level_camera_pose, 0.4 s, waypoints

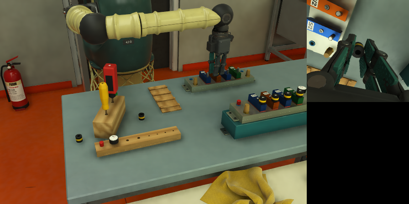R 255 559 1168, 0 100 1, 40 1 -91, 19. Base. Camera 677, -1 52 85, 100 2 0
R564640542500600501540501409019 B500500500

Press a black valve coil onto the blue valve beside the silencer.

R562637547500600500587500451000
